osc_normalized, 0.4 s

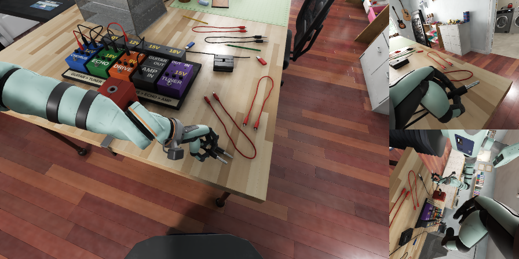R 499 -423 300, 68 44 -59, -46 88 13, 12, tips 14 22 90, 15 56 92, 6 36 63. L 381 -52 60, -37 -43 -83, -75 66 0, 3, tips 14 -27 90, 15 -48 91, 5 -38 53. Base. Head -1 44. Camera 191 -4 475, 54 -2 -84, -2 -100 0

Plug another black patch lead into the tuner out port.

[0.000, 0.000, 0.000, 0.000, 0.000, 0.000, 0.69, 0.000, 0.000, 0.000, 0.000, 0.000, 0.000, 0.000, 0.000, 0.000, 0.000, 0.001, 0.494, 0.003, -0.003, 0.002, 1.00, 0.000, 0.000, 0.000, 0.000, 0.000, 0.000, 0.000, 0.000, 0.000, 0.000, 0.000, 0.000, 0.000, 0.000]
